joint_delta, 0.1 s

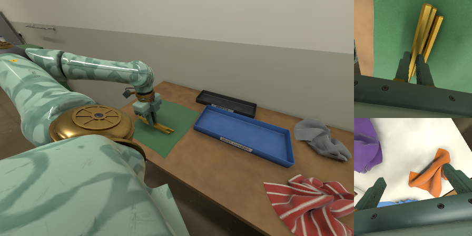R joints 123 94 -69 141 -120 148 173, 302 -360 182, 0 1 -100, 0 100 1, 110. L joints 84 126 -77 139 125 -88 -20, 264 455 49, 3 -8 -100, 85 52 -1, 14. Torso joints 175. Base. Head 62 42. Camera 183 74 413, 35 66 -67, 88 -47 0

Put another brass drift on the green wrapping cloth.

R499501498501500497501500 L506491463498462523493495 B500500500 E500500
